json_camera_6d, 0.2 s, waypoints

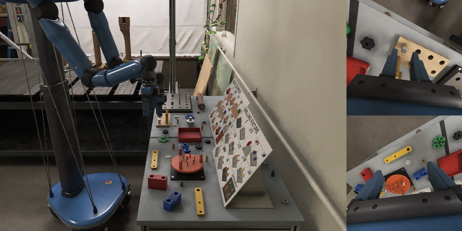R -110 -29 1378, 0 91 41, 28 -40 87, 94. L -86 -13 1754, 1 91 42, -26 -40 88, 30. Base. Camera 798, 0 -91 -41
{"right": {"position": [-0.110, -0.029, 1.378], "rotation": [-0.959, -0.114, 0.259, 0.283, -0.396, 0.874], "gripper": 0.094}, "left": {"position": [-0.086, -0.013, 1.754], "rotation": [-0.967, 0.111, -0.230, -0.255, -0.402, 0.879], "gripper": 0.030}, "base": [0.000, 0.000, 0.000]}

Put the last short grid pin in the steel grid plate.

{"right": {"position": [-0.110, -0.029, 1.378], "rotation": [-0.959, -0.114, 0.259, 0.283, -0.396, 0.873], "gripper": 0.094}, "left": {"position": [-0.086, -0.013, 1.754], "rotation": [-0.967, 0.111, -0.230, -0.255, -0.396, 0.882], "gripper": 0.030}, "base": [0.000, 0.000, 0.000]}
